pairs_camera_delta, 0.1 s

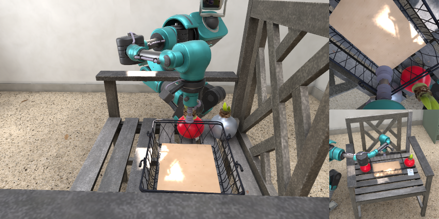R 70 31 593, 1 88 47, -84 -25 48, 40. Camera 489, 0 -88 -48

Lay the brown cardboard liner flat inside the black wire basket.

done
